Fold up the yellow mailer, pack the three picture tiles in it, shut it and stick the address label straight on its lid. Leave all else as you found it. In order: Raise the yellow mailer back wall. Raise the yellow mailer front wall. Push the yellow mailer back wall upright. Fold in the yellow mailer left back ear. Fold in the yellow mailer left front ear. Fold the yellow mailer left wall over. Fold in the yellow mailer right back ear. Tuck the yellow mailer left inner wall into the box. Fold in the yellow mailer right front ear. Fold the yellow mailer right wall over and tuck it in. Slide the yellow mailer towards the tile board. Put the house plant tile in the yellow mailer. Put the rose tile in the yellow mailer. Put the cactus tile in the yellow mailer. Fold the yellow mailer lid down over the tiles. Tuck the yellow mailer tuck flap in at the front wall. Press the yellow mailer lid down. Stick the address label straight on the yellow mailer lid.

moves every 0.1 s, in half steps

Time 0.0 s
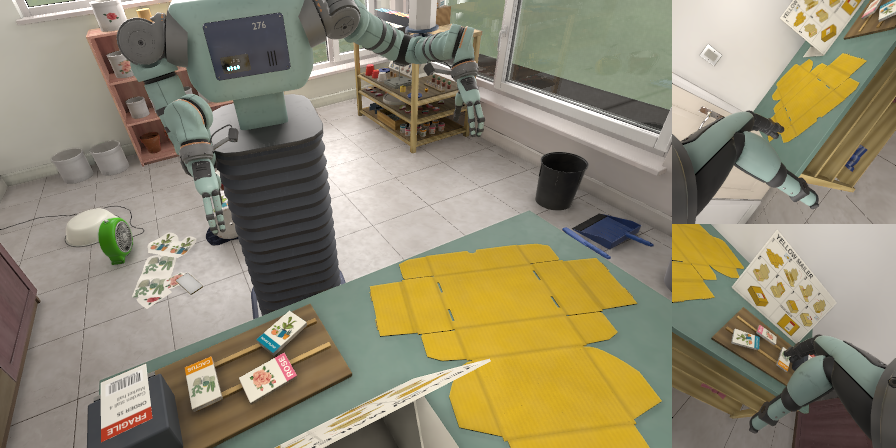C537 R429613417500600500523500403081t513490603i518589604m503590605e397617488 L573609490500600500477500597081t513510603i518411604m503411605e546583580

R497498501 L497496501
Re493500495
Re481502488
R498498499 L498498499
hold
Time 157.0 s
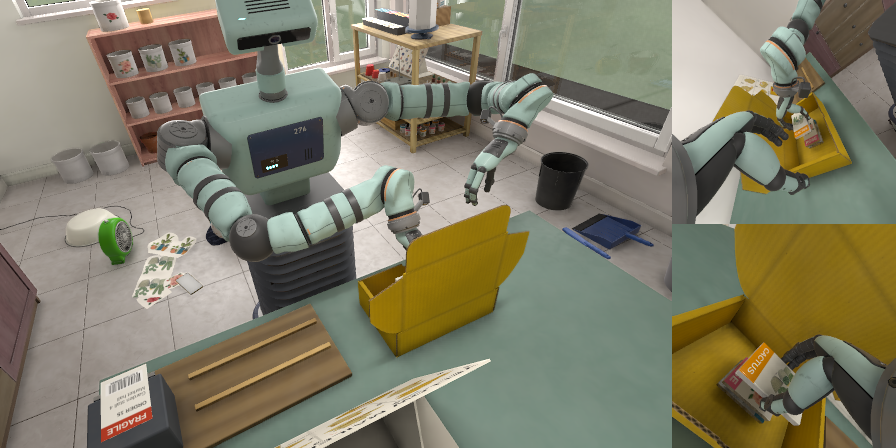C537 R531648395499600500541500409047t512509605i517568605m503568605e448615399 L564617424494600494572509569053t513493604i518428605m504428605e586599509

hold
hold
hold
hold
hold
hold
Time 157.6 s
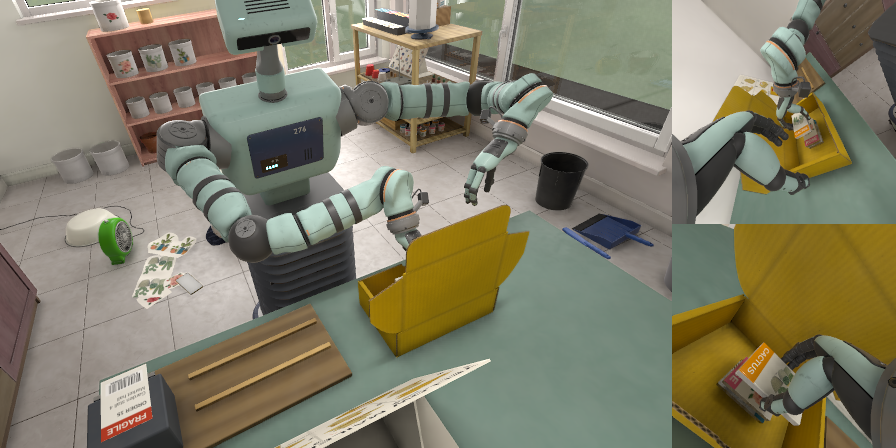C537 R530649395500600500541500409047t512509605i517568605m503568605e448616399 L564617424494600494572509569053t513493604i518428605m504428605e586599509

R499522497
R500546494
R499542496
R499530497
R497524501
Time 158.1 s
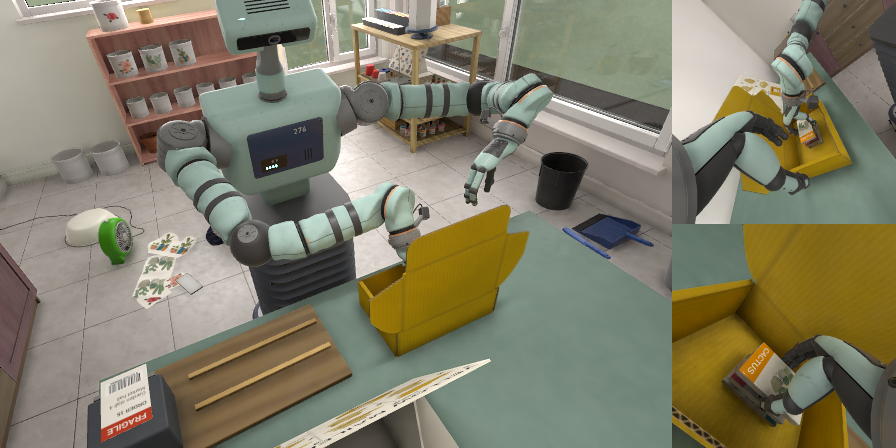C537 R531657394500600500541500409047t512509605i517568605m503568605e447620400 L564617424494600494572509569053t513493604i518428605m504428605e586599509

R497518501t502525496i500484498m500491499
R497508501t501509500i500494500m500497500
Rt500499500i500501500m500501500
Rt500499500i500501500
Rt500499500i500502500m500502500
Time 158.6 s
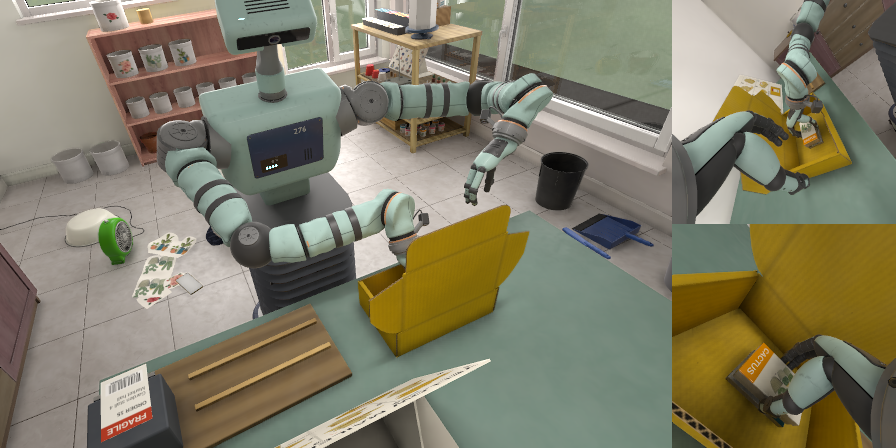C537 R531661394500600500541500409050t512506605i518569605m503569605e447621401 L564617424494600494572509569053t513493604i518428605m504428605e586599509

Rt500499500i500502500m500502500
Rt500495500i500505500m500505500
Rt500493500i500508500m500508500
R497498501t500495500i500506500m500506500
Rt501498500
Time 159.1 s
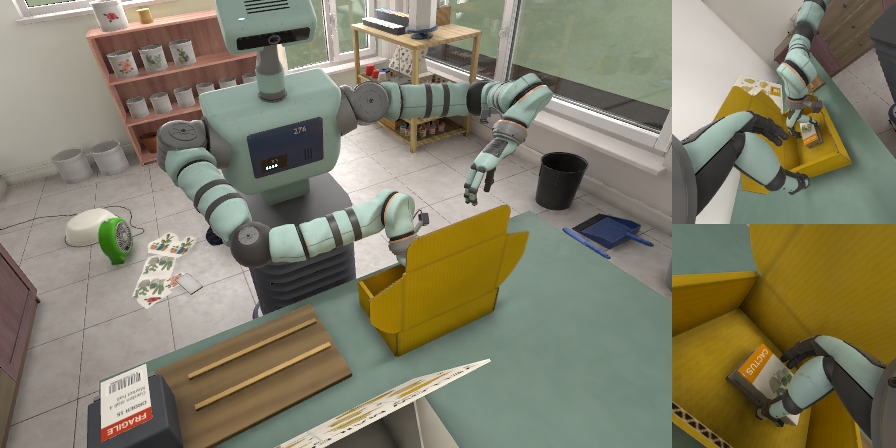C537 R531661394500600500541500409063t512501605i518576605m503576606e447621401 L564617424494600494572509569053t513493604i518428605m504428605e586599509

Rt501501500
hold
hold
R496458505 L496492492495514496500
R493422506t500502500i500497500m500497500e507466488 L498488482491530495500
R490420503500494500500t500504500i500495500m500495500 L499488480489534494500
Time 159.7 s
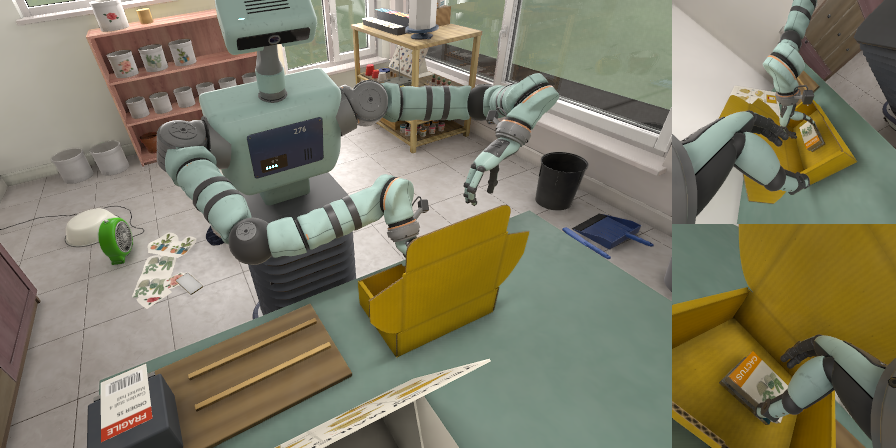C537 R531653395500600500541500409063t513501605i518577605m503577605e448618399 L564616422495599491579509560053t513493604i518428605m504428605e586600505

R487432502497488501500 L499488480490534492500
R480448501496480501500t500504500 L497486480490534492500
R475462499496472501500t500503500i500498500 L497488480489534494500
R474468497496468501500t500512500i500492500m500495500 L497488480490534492500
R472470496494466500500t500501500i500499500m500499500 L499488478488532491500
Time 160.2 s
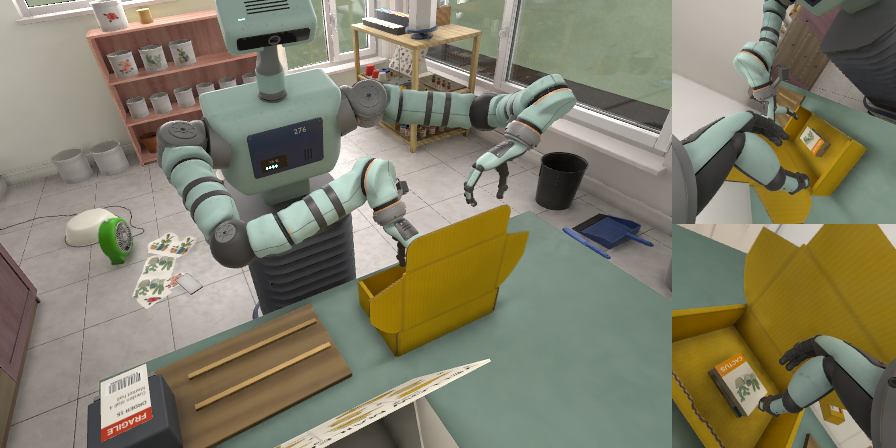C537 R525639394500600496562496422047t513510605i518569605m503571605e441613393 L564613415497598482596508527053t513493604i518428605m504428605e585602493

R472472496494464500500i500502500 L503490469489532494500
R472472496493464502500 L506490460489532494500
R472474496495464502500 L510494444490530492500
R472472496496464501500 L512496432490530492500
R472472496494464500500 L513498428490528492500
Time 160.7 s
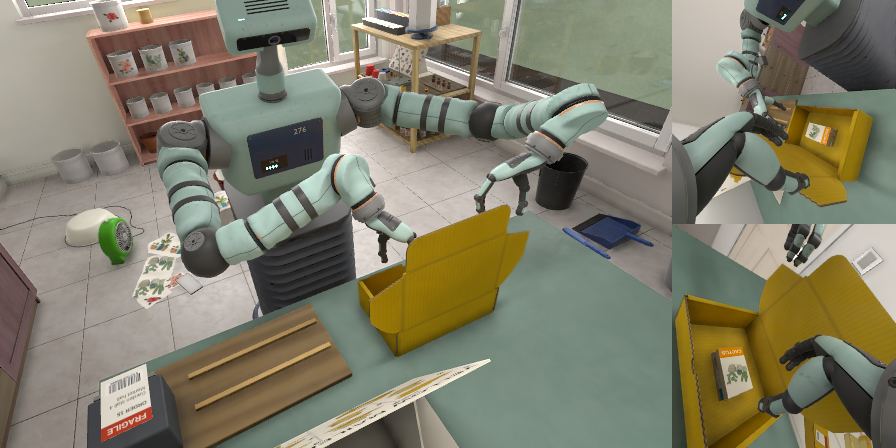C537 R518632392502599490586493449053t513507605i518572605m503572605e430612387 L567613399495596474600504496053t513493604i518428605m504428605e580600474

R472472496494464500500 L511504434492524493500
R472472496494462500500 L507518458495516496500
R474472497496462501500 L502530484497506497500
R473472499495464502500 L501538498
R473472499493464502500 L499536504
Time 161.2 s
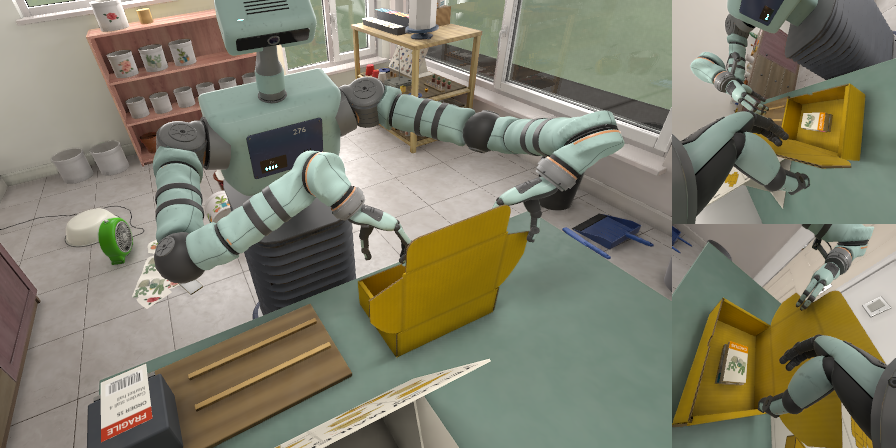C537 R511625391506599485598491483053t513507605i518572605m503572605e420611384 L569620391495596471599501486053t513493604i518428605m504428605e574601463

R474472497494464500500 L497520503
R472472494494464500500
R470472493496464501500
R472474494496464501500 L497496501
R477476492494466500500
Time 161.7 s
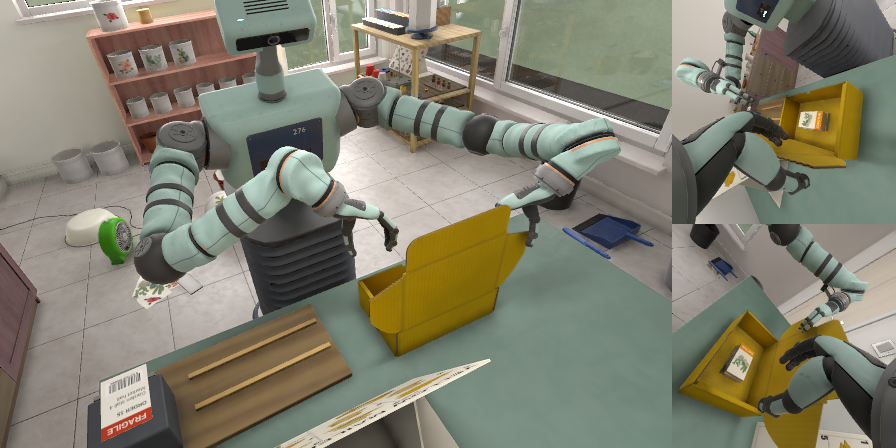C537 R504618389512598483598491518053t513507605i518572605m503572605e412609382 L569622391495596471599501486053t513493604i518428605m504428605e574603463

R483478488494466500500
R490480479493466502500
R498482476493466502500
R507486470496466501500
R510488465494466500500
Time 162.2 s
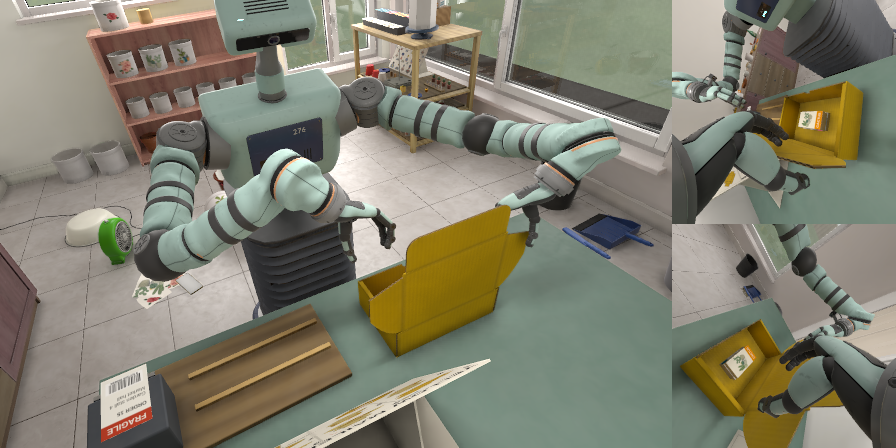C537 R504614382517597483587493549053t513507605i518572605m503572605e413607382 L569622391495596471599501486053t513493604i518428605m504428605e574603463

R516492461493464502500
R520492456493464502500
R520492456494466500500
R520494456492466499500
R519498460492468499500
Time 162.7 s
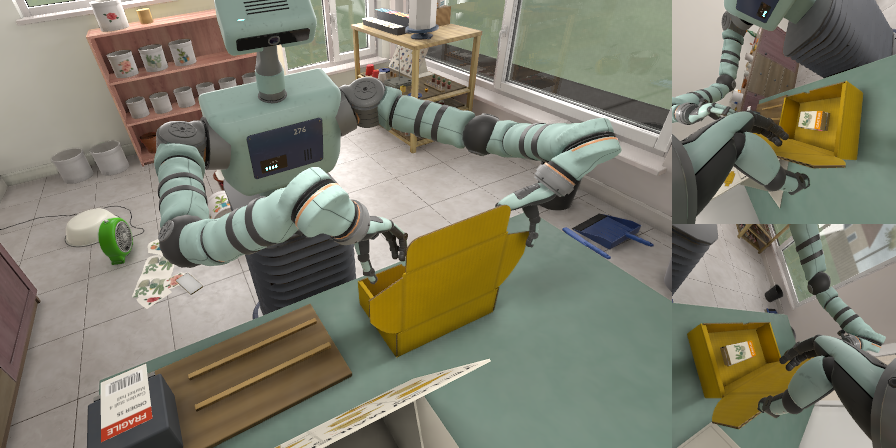C537 R510613370523596484565497576053t513507605i518572605m503572605e426602384 L569622391495596471599501486053t513493604i518428605m504428605e575603463

R516504468494474500500
R509516480496482501500
R503526491496490499500
R497534497
R496534501498502499500 L495496502500498500500
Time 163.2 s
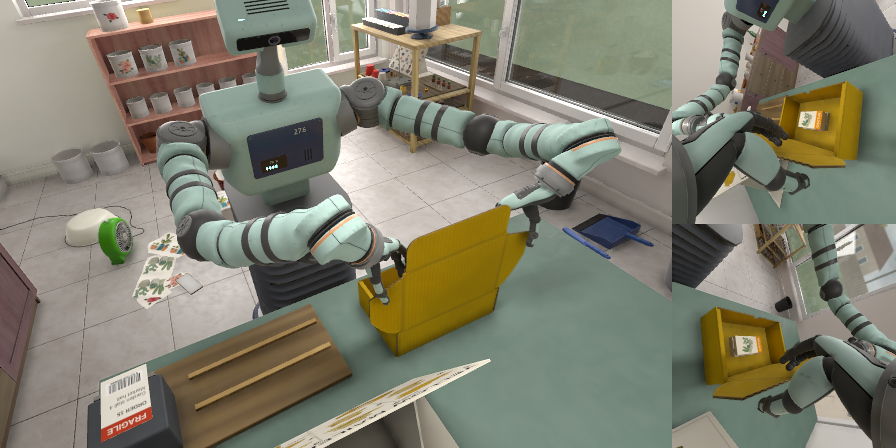C537 R513620365525596484555499583053t513507605i518572605m503572605e432601386 L569622391495596471599501487053t513493604i518428605m504428605e575603463

R499522504498516499500 L493496502498486499500
R500504506497528497500 L493496502496472501500
R498498510497532497500 L493496506494466500500
R498496512497534497500 L491496507494466498500
R498496512497534497500 L490496509496468499500
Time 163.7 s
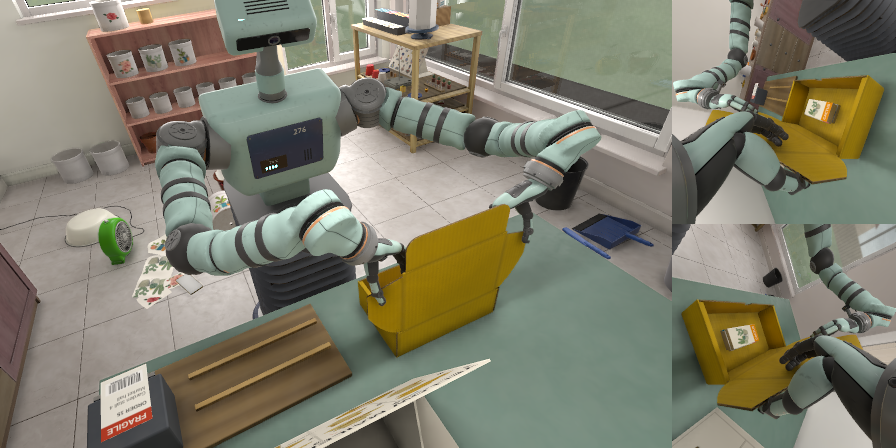C537 R513622367521594475576500565054t512506605i518572605m504572605e426607385 L568622392505594467599500514053t513494604i518428605m504428605e578608471

R496498511499534497500t500501500e483518500 L490498509497466501500e504524525
R498498512498534499500e487514500 L488498509497466501500
R500498513498536499500t502501500e490508498 L486498508498466499500
R500498513500536500500m499500500 L486498508500466500500
R502496513500534500500t504501500 L485496507500466500500t502499501
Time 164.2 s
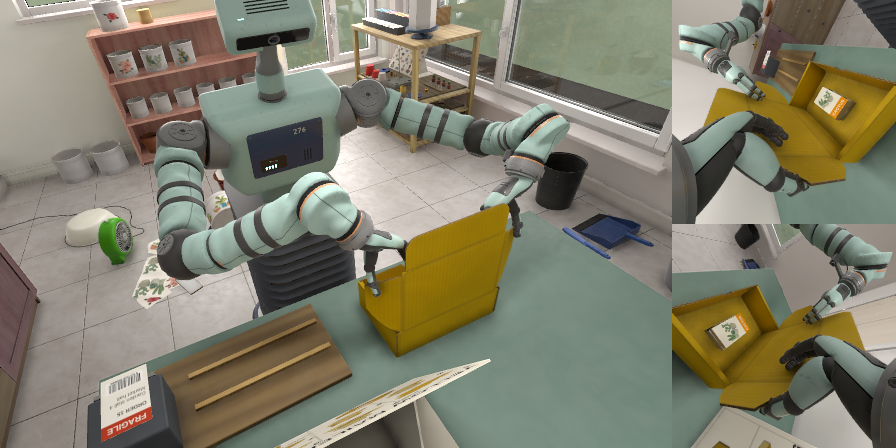C537 R513623370512594469593500537053t510506604i518572605m504571605e422610384 L566622394515594469589500545054t511494604i518428605m504429605e580613479

R505496515500534500500t504502500m499501500 L482496504502466501500t503498501m499499501
R507496515501536498500 L480496503501466503500
R509498516503534499500t504502500 L478496503501466503500t504497500
R512498519503532499500t504501500m498503500 L474498501502468501500t502497500i500502500m499501500
R520496522502526501500t505501500m498504500 L468498499502476501500t502492500i500506500m500503499
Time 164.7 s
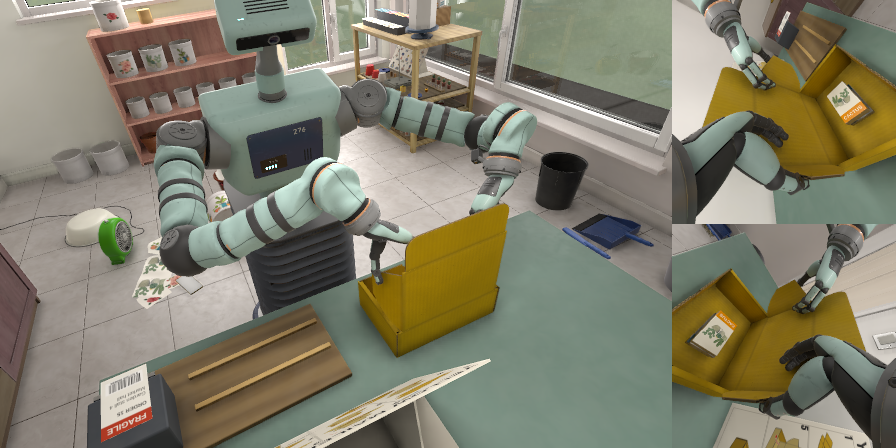C537 R516623373503595468600500509052t512507604i518572605m504570605e423607384 L561622394522595476573500569052t512494605i518428605m504430606e581612483

R524496522502516501500 L463496495502484501500t502489500i500507500m500504499
R529498519502508501500m499504500 L463496491500492500500t501493500i500503500m500502500
R526496516 L470494489t501503500i500495500m500496501
R497488501 L500488500499502502500
R468480488498494499500 L527480514499506502500t502504500m500496500
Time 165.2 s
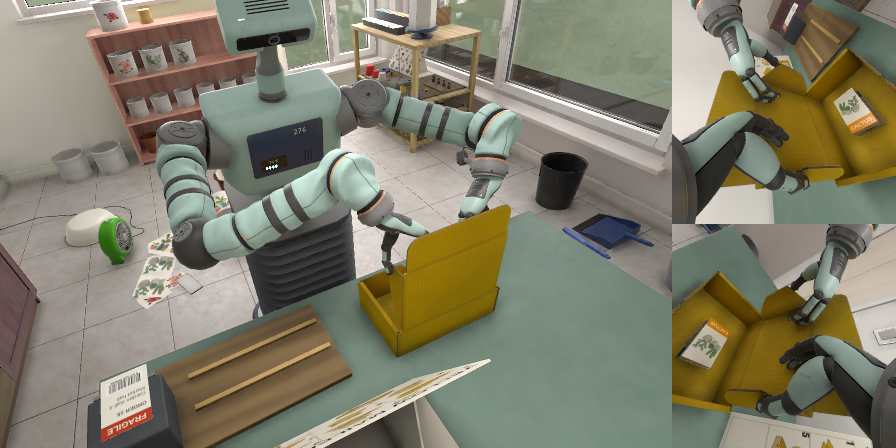C537 R520621376500595468600500502055t515505604i518572605m502574605e429605385 L557621393523595478568500573053t512494605i518429606m503429606e581611480

R462468486498482499500t501503501m501499501 L530468517498516499500
R469460491498474499500t499503501m501498500 L520460514497528497500
R477458494498470499500 L517458511497532497500t501500499
R481462493498468499500t498501500 L516462510499530497500t500499500
R487476495498480499500t498499500 L509476505501518498500
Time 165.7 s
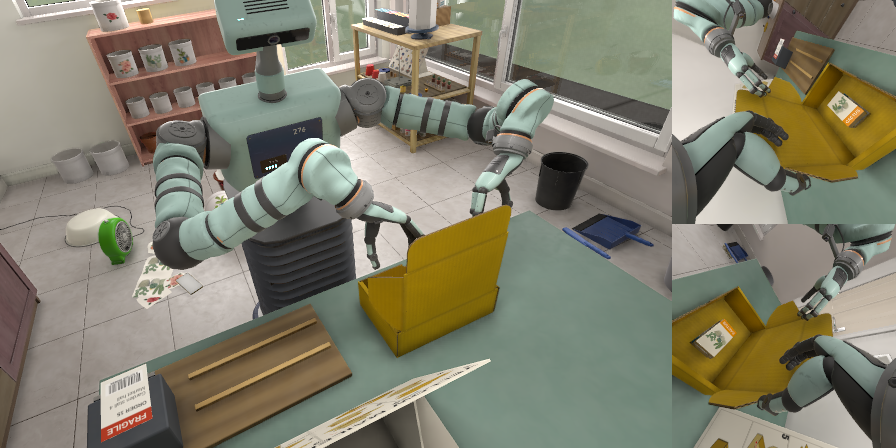C537 R514613374509594468597500526052t515508605i518572605m503572605e423602383 L562613396518594472583501555054t513495604i518428605m503428605e582606482

R494490500 L501488503
hold
hold
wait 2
L496498499
hold
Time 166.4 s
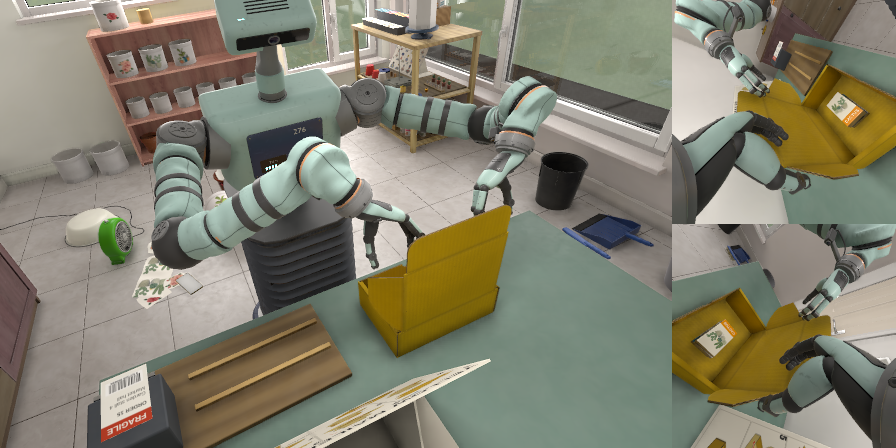C537 R513612374509594467596500528053t513507605i518572605m503572605e422602383 L563612396518594472584500554054t513494605i518428605m503428605e582605481

hold
hold
R493494512498510489500t499492499i500507500m500507500 L506510536496498516500t499495500i500505500m500506500e505528534
R491490524496520477500 L515522569495496532500t499490500i500511500m500511500e510548578
R491488531496522475500i500506500 L519526583493496536500t500489500i500511500m500512500e505550591
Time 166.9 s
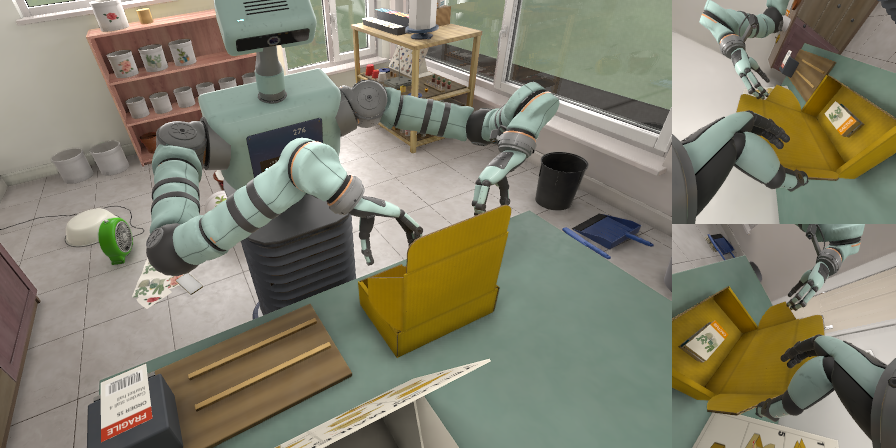C537 R513611377516592464598490519065t513501604i518578606m503578605e419605382 L564615405504595469582514555040t512488605i518435606m503435605e583610490

R491486531496522475500t500497500 L515530580493496536500t500490500i500512500m500512500
R490488528495522473500 L505544563495494537500t500490500i500513500m500512500
R490492526495522473500 L492556546496494535500t500489500i500512500m500512500
R491492524497522473500 L478568530497496533500t500489500i500507500m500506500
R490490526497522473500e502542511 L469578521497496533500t500498499i500503499m500501499
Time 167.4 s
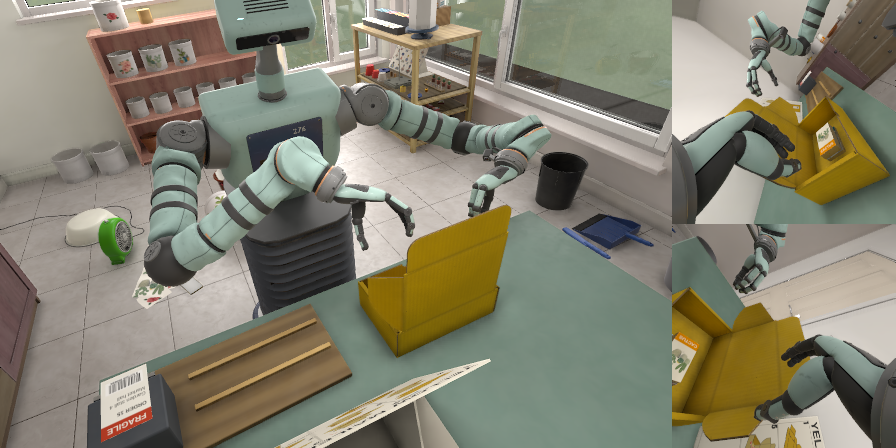C537 R511608384530584456594465498068t513499604i518580606m503579605e415613384 L562631419475589463570543557010t513473605i518450606m503450606e579627510

R490488528494522475500 L467582516495496532500t501493498i500507498m500504499
R492488529494524475500 L467578514495496530500t500498500i500502500m500501500
R494490528494524475500 L475560510497498520500t501491498i500505499m500503499
R499490527495522473500 L487544506499500508500t501487495i499507497m500504498
R505490521495522473500 L495534502t499500500i500499500m500501500
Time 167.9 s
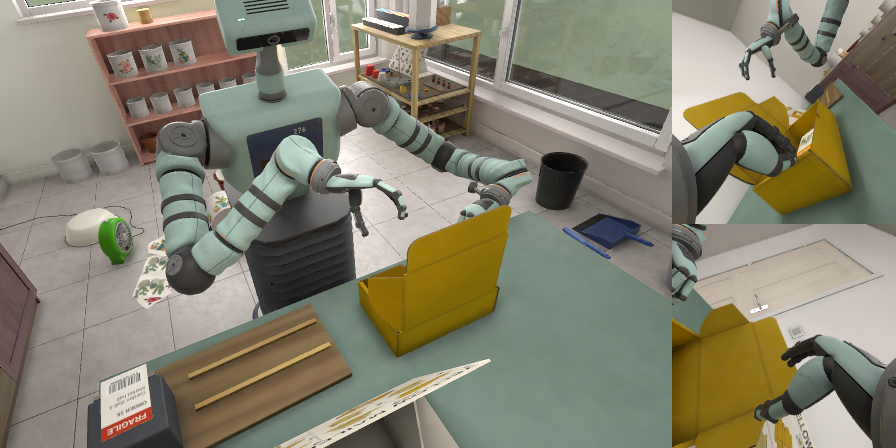C537 R511605391540573444580442481068t513499604i518580606m503579605e419624388 L556648421459582460559557557000t513464602i517456604m503454604e568644516

R513492516494522475500 L497528501500500500500t499504502i500496501m500499501
R520492514494522475500 L497514501
R526492510494522475500 Li500498501
R533494502494522475500
R539494499495522473500
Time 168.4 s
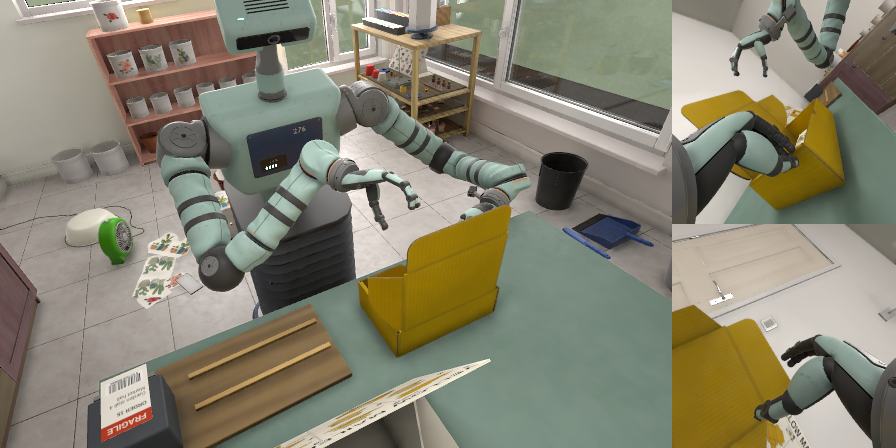C537 R519604393543560432558424469068t513499604i518580606m503579605e430632396 L556650421458581459558558557005t512469605i517452605m503452605e566646516

R540492500495524473500e547506528
R540492500495524473500e547500528 Li501500500
R540492502495522473500
R538492501494522475500
R537492497496520477500
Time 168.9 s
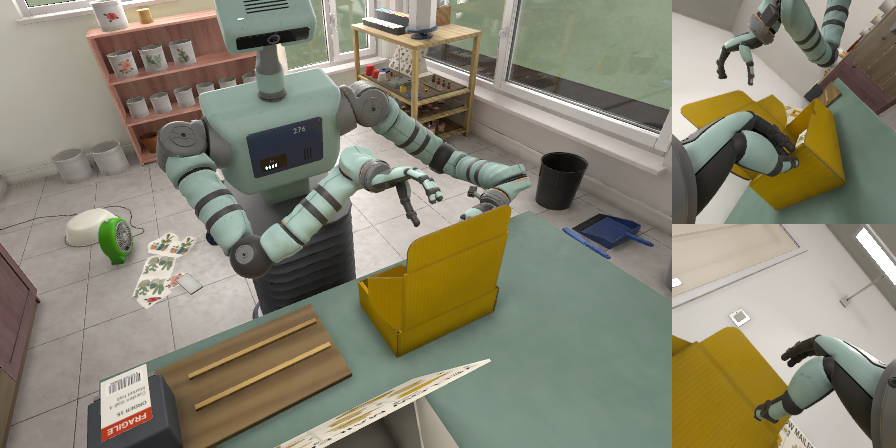C537 R529602392540547422532413463068t513499604i518580606m503579605e443633406 L556650421458581459558558557005t512469605i518452605m504452605e566646516

R538492490497518478500 Lm500500501
R534494478501512485500
R528496463504506495500e518466492 Li500501500
R523496453506502500500e509454476 L494506498
R519498447508500503500e506462479
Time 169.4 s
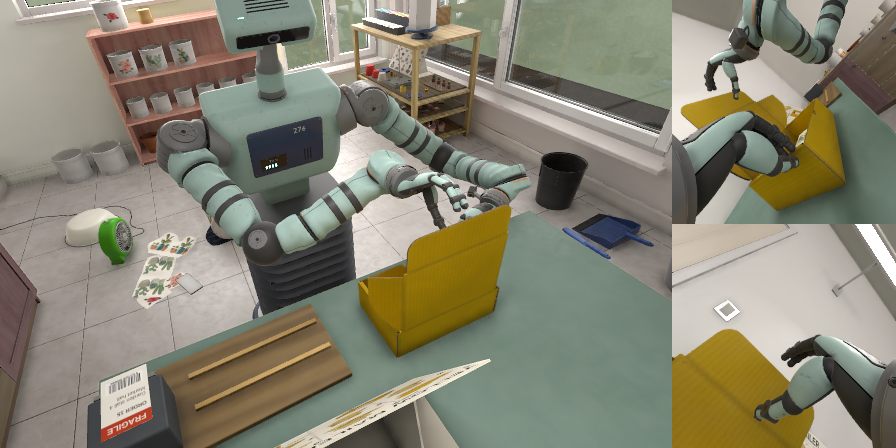C537 R539601385537545418518411459068t513499604i518580606m503579605e451626407 L556650421459581459558558557005t512469605i518452605m504452605e566646516

R518510451511500504500e505478487
R515520459515498505500e506486496 Li499501500
R508514477511498506500e503492499
hold
hold
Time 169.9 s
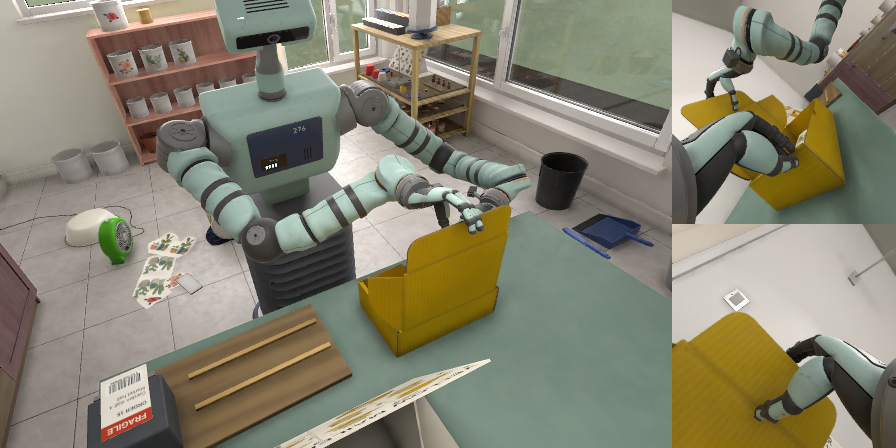C537 R542605376535553423522415452068t513499604i518580606m503579605e451623406 L556650421459581459558558557005t512469605i517452606m503452605e566646516

hold
R497514501
R495530502499500497500 Lm500499502
R494530504489500494500 Li500501499
R495522509478500490500
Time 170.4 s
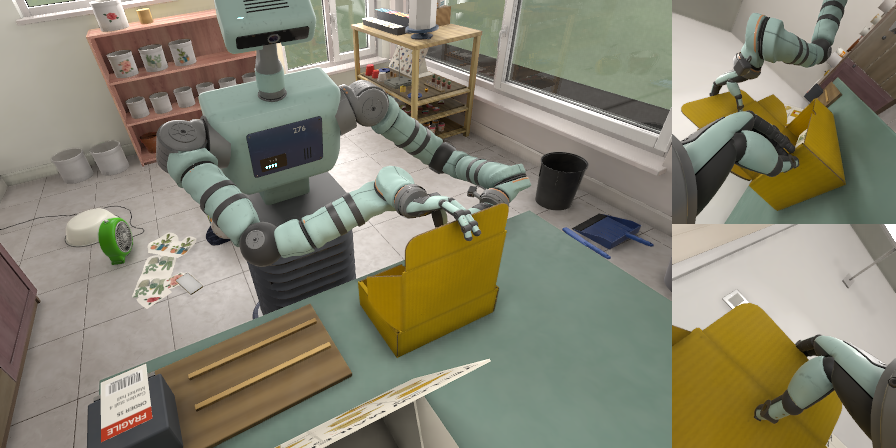C537 R542609377537547420519412457071t513499604i518585604m503579605e450626406 L556650421459581459558558557004t512469605i517452605m503452605e566646516

R494522511471500487500i500496501
R495522509469500486500i500491502
R494524506467500486500i500487503e494510500 Li501501500m500499501
R494526506467500486500i500484504e496510501
R492528510470500489500i499481505e498514506
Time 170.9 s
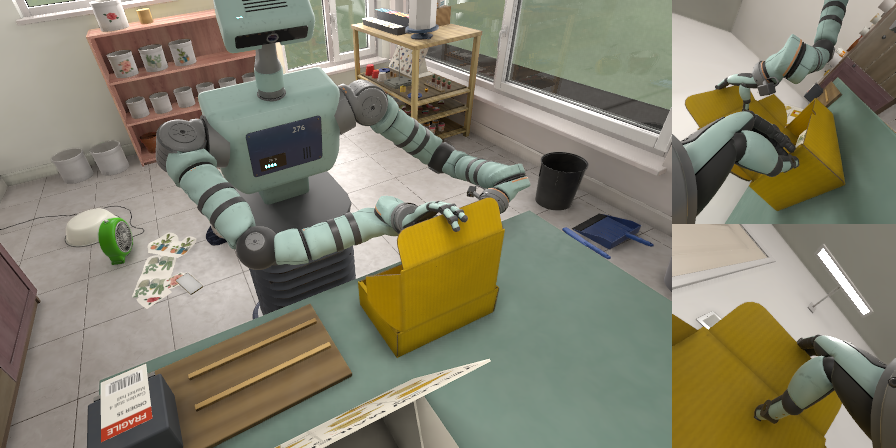C537 R540612381541516410506401485073t513499604i518589602m503579605e448629407 L556650421459581459558558557005t512469605i518452605m503452605e566646516

R491530514472502490500i499478505e498516510
R488522521477500492500i499482503
R486516527485500495500
R489508517 Li499501500
Ri500496500
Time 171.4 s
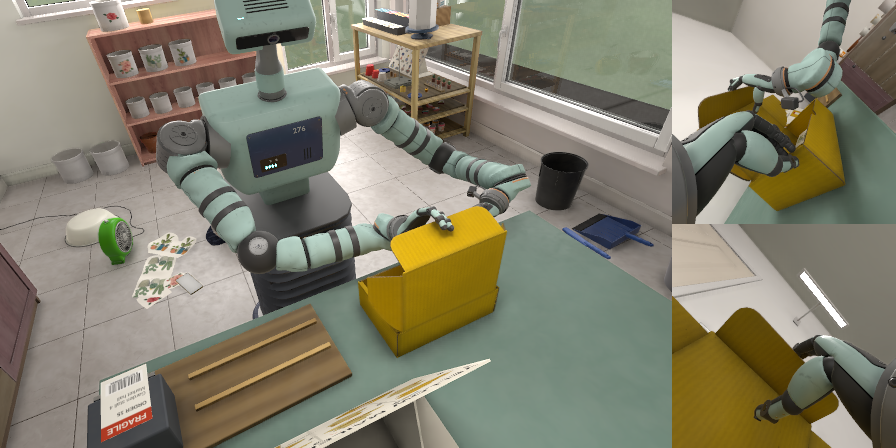C537 R538616386541501409500400499064t513499604i517571607m503579605e447634409 L556650421459581459558558557005t512469605i518452605m503452605e566646516

R498500499498500499500i500499500
R498500499i500501500
Ri500503500
Ri500503500
Ri500503500
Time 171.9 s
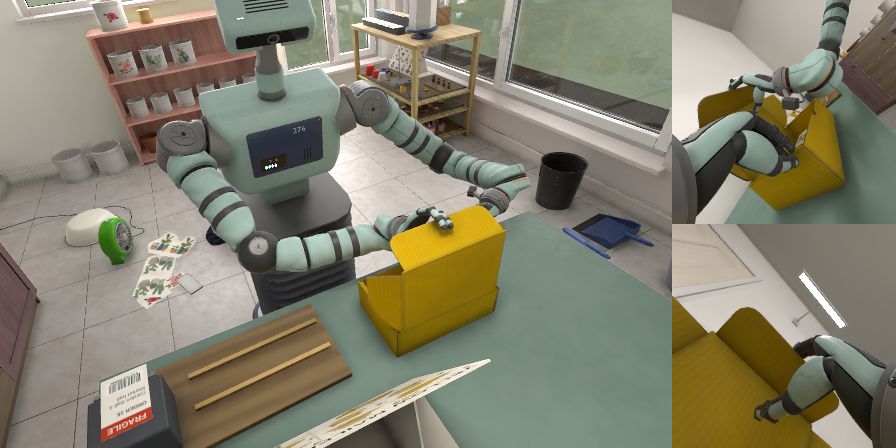C537 R538616387541500409500400500066t513499604i517576606m503579605e447634409 L556650421459581459558558557005t512469605i518452605m503452605e566646516

Ri500502499
Ri501501499
Ri501500500
hold
R498500499
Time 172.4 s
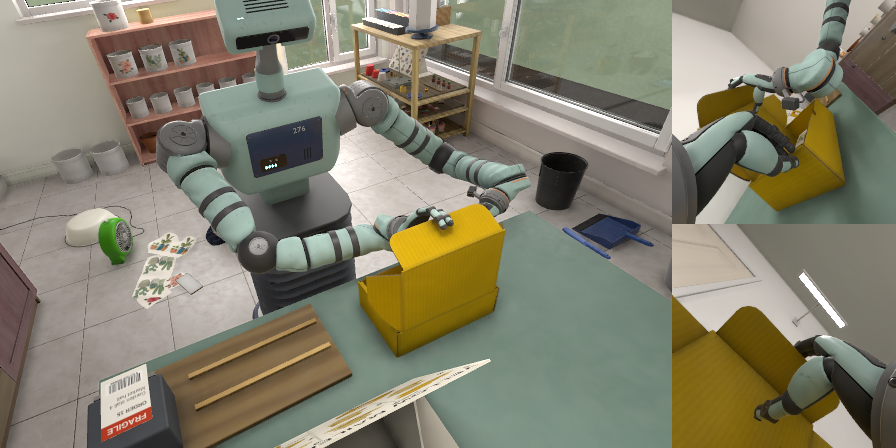C537 R538616387541500409500400500068t513499604i518581605m503579605e447634409 L556650421459581459558558557005t512469605i518452605m503452605e566646516

R493506508506500502500
R488512521511500506500
R487518525514502507500
R488522521518502509500
R493526514518500509500
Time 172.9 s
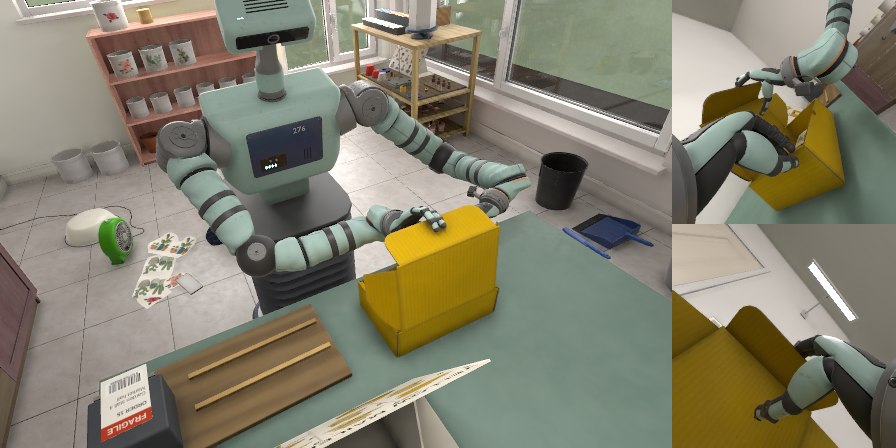C537 R535621392541514410506401487069t513499604i518581605m503579605e444638411 L556650421459581459558558557005t512469605i518452605m503452605e566646516

R495532507516500508500i500496501
R497534501515500505500
R500536494515500505500
R504536489514500507500i499493501m500496501e501504504
R505532487514500507500m500495501
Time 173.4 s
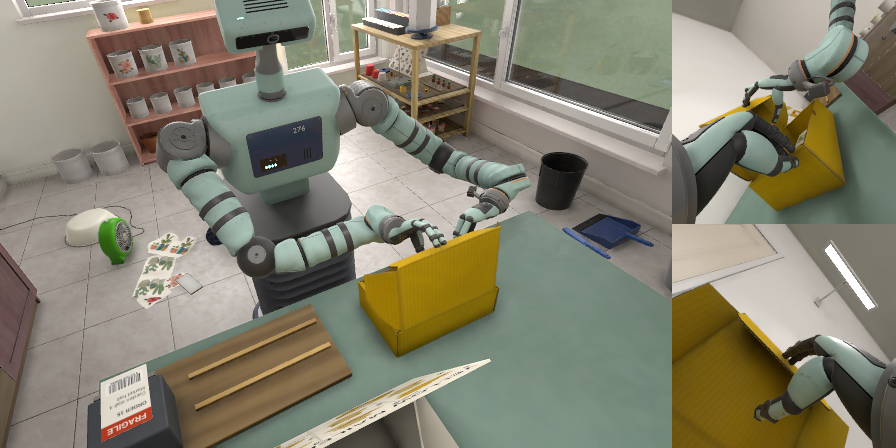C537 R535630392540527412511404475071t513499604i518582605m503583605e443641414 L556650421459581459558558557005t512469605i518452605m503452605e566646516

R494504504i499492501m501494501 Li501501499m501499501
R483474528506500502500m501494500
R476464542506500502500i500495500m501495500
R466468547509500503500t500502500i500499500m500499500e493512508 L498504499t500502500i500499500m500497501
R445476527518498504500t500508500i500502500m500502500 L506490502503498499500t500508500i500493500m500491501
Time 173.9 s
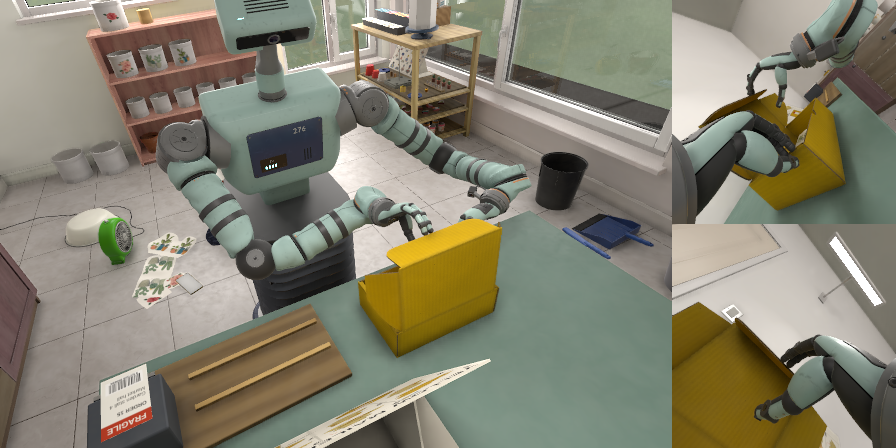C537 R529625401539536416514407467065t513500605i517577606m504578606e442644415 L556650421459582459558558557007t512470605i519451605m504451605e566646516

R424482498526494505500t500506500i500501500m499500500 L513472505502494501500t500513500i500486500m500485501
R409486480532492505500t500507501i500495500m500496500 L519462505501484503500t500517500i499482500m499482500
R403488473534492506500t500501500i501500500m500499500e427526484 L524466504503474503500t500513500m499488499
R405490468534492506500t500504500i500496500m500495500e426520486 L526474505504468506500
R408492460534492506500t500502500i500497500m500495500e429518491 L528478504502466505500
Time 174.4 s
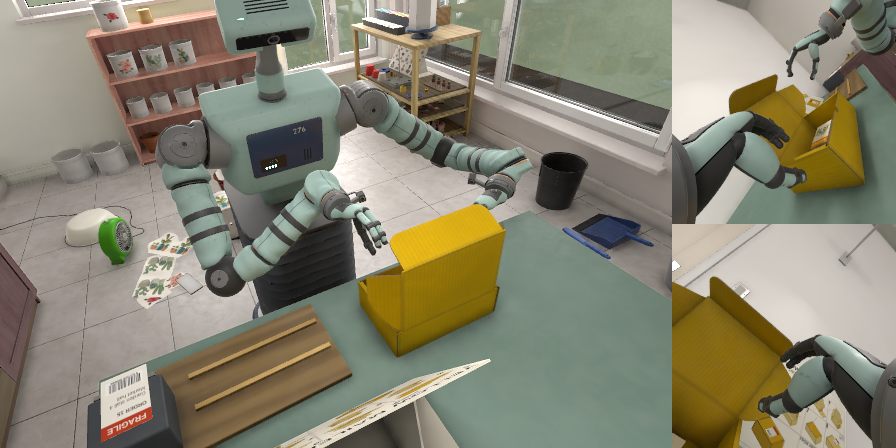C537 R505623394543562435523422441055t513508605i518575606m504575606e423651412 L564643422465581453542558569043t512488605i518432605m503432605e568643521

R415498446532494505500t500503500i500493500e429512489 L529478502502464505500e491504520
R427502433530494507500t500503500i500497500m500495500e434502482 L527478501504464508500
R440502425526494505500i500496500m500496500e441490476 L526476499504464508500
R455500424524496504500t500507499i500496499m500497499e450482473 L525476496502464505500
R487498425518498504500t501519497i500487499m500493499e477472468 L524476487502464505500
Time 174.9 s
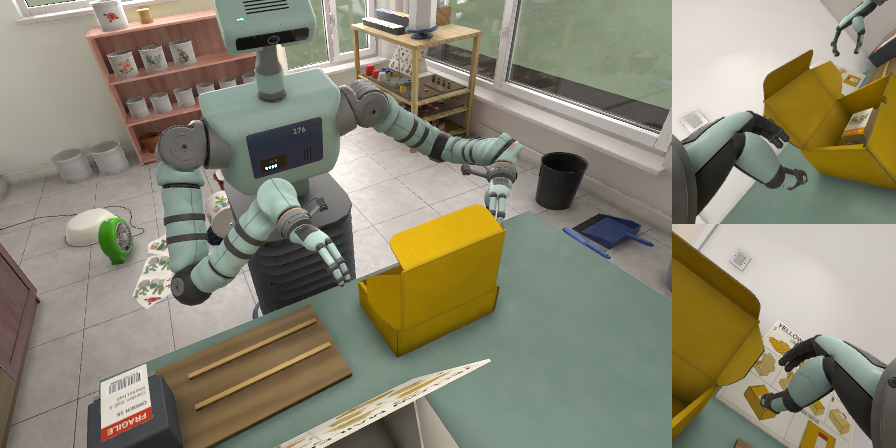C537 R490625376543579456531442425041t513514604i518567605m504568605e406651406 L572637421478581446512557581044t512489605i517432605m503432605e567642527

R520496427514498503500t500501500i500499500m500499500e504464465 L522474474504466506500
R541496428512498502500t500494500e521462465 L522470457504466506500
R547496430508498501500e529460466 L520466446502464505500
R532496454 L517466442502464505500
Ri500501500 L517466442502464505500
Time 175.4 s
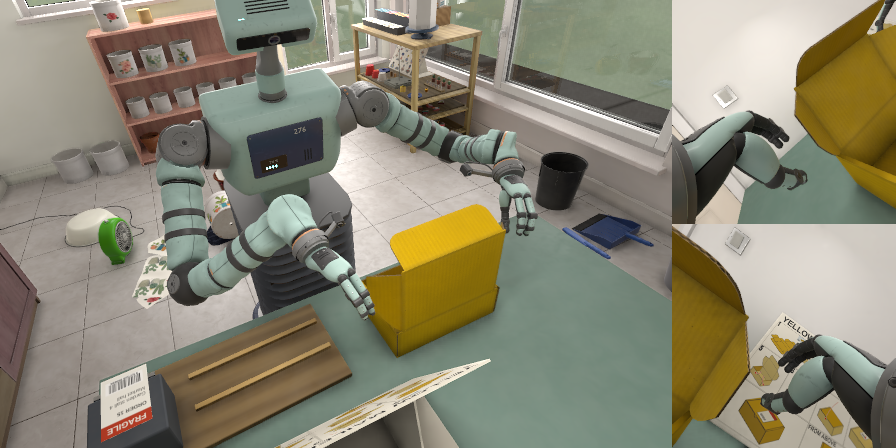C537 R499624359542583463533448421043t513511604i518567605m504567605e410642398 L579629407491582444481554582044t512489605i517432605m503432605e572638519

L517464442502464505500e503508416
R497496503500500500500 L516466444502466505500
L509478463501476503500
L502490488
L498496499
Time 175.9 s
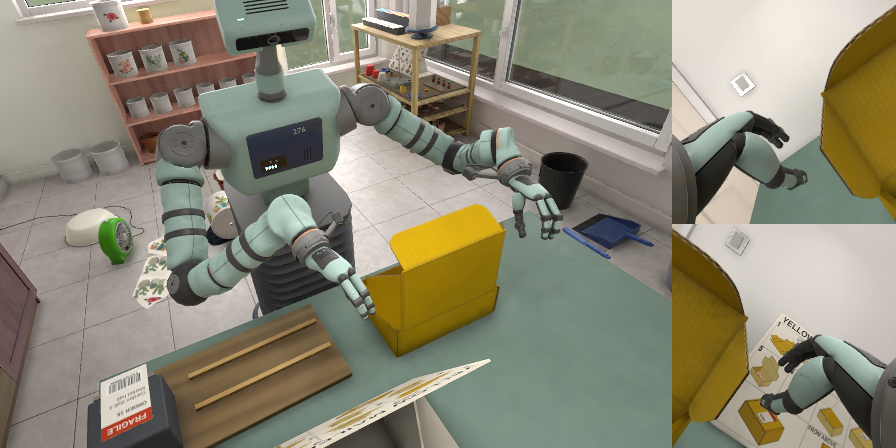C537 R499624359542583463533448421044t513511604i518567605m504567605e410641398 L583624397500583444463552577044t512489605i517432605m503432605e572639503

L497498501500500500500
R501498504 L494498500
R516498514 L474498495
R535498528 L454498492502502501500
R537498533503496499500 L449498494503504503500
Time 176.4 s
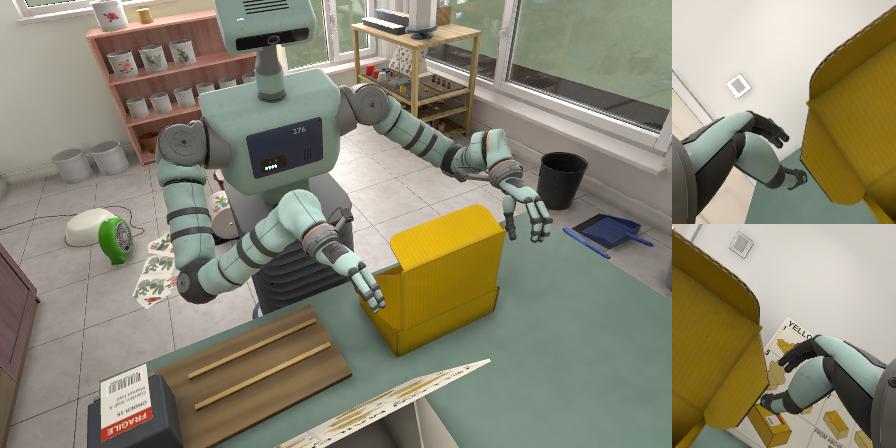C537 R503624362542583463533448421044t513511604i518567605m504567605e415642399 L577624396500583444463552577044t512489605i517432605m503432605e572640501

R531498531506492500500 L455498496504506506500
R527500525513488500500 L461498496509512510500
R525502520520482499500 L466502494513518516500
R519502513524478498500e502484488 L476502491515522518500
R512502507526476499500t500500501 L484502492517526519500t501501499
